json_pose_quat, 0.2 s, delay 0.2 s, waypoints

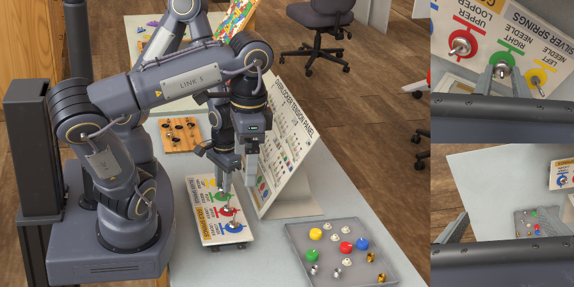R 300 -351 1269, 0 0 -100, 0 100 0, 110. L 325 90 929, 0 0 -100, -44 90 0, 29. Base. Camera 118 -1280 1839, 12 87 -49, 99 -12 1
{"right": {"position": [0.300, -0.351, 1.269], "rotation": [0.001, 0.000, -1.000, 0.000], "gripper": 0.110}, "left": {"position": [0.325, 0.090, 0.929], "rotation": [0.001, -0.228, 0.974, -0.002], "gripper": 0.029}, "base": [0.000, 0.000, 0.000]}

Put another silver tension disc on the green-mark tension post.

{"right": {"rotation": [0.000, 0.000, -1.000, 0.000]}, "left": {"position": [0.325, 0.090, 0.913], "rotation": [0.000, -0.227, 0.974, -0.001], "gripper": 0.039}}
